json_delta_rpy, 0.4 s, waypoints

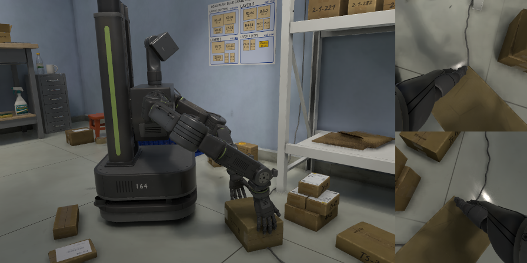R 464 -340 121, -8 72 -69, 35 -63 -69, 24, tips 57 74 73, 26 108 93, 4 114 99, -17 108 94, -38 92 81. L 431 -213 120, 31 -66 -69, 3 -72 70, 23, tips 56 -75 72, 27 -108 93, 5 -113 99, -17 -107 95, -38 -93 81. Base. Camera 214 -1341 673, 2 97 -22, 100 -2 -3

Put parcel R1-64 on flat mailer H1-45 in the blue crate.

{"right": {"position": {"x": -0.8, "y": 4.9, "z": 0.2}, "rotation": {"roll": 1.0, "pitch": -0.2, "yaw": -0.7}, "grip": 0.05, "thumb": {"thumb_x": -6.6, "thumb_y": 3.8, "thumb_z": -1.8}, "index": {"index_x": -0.2, "index_y": -7.1, "index_z": 4.0}, "middle": {"middle_x": 0.1, "middle_y": -7.3, "middle_z": 4.9}, "ring": {"ring_x": 1.1, "ring_y": -9.5, "ring_z": 5.3}, "little": {"little_x": 1.8, "little_y": -7.7, "little_z": 4.1}}, "left": {"position": {"x": 0.6, "y": -3.3, "z": 0.4}, "rotation": {"roll": -0.4, "pitch": -0.5, "yaw": -0.4}, "grip": 0.04, "thumb": {"thumb_x": -5.1, "thumb_y": -3.3, "thumb_z": -1.8}, "index": {"index_x": -1.2, "index_y": 8.5, "index_z": 5.1}, "middle": {"middle_x": 0.0, "middle_y": 10.7, "middle_z": 5.2}, "ring": {"ring_x": 0.9, "ring_y": 10.5, "ring_z": 5.1}, "little": {"little_x": 0.1, "little_y": 1.0, "little_z": -0.2}}, "base": {"forward": 0.4, "left": -0.3, "turn_left": 0.0}}
